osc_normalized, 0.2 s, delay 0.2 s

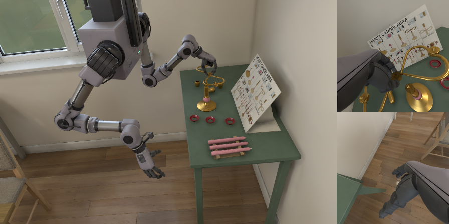R 241 -297 70, 36 55 -76, 26 -84 -48, 96, tips 15 -12 123, 26 105 124, 5 106 125, -16 106 122, -40 102 103. L 410 288 233, 6 -9 -99, -95 -32 -3, 18, tips 15 -29 124, 22 -64 125, 5 -59 125, -12 -43 55, -28 -40 51. Base. Camera 569 -1062 1033, -25 74 -62, 97 24 -10

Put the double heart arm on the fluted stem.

[0.000, 0.000, 0.000, 0.000, 0.000, 0.000, -1.00, 0.000, 0.000, 0.000, 0.000, 0.000, 0.000, 0.000, 0.000, 0.000, 0.000, 0.000, 0.000, 0.000, 0.000, 0.000, -0.007, -0.011, -0.005, -0.010, -0.004, -0.019, 0.94, 0.000, 0.000, 0.000, 0.000, 0.000, 0.000, 0.000, 0.000, 0.000, 0.000, 0.000, 0.000, 0.000, 0.000, 0.000, 0.000, 0.000, 0.000]
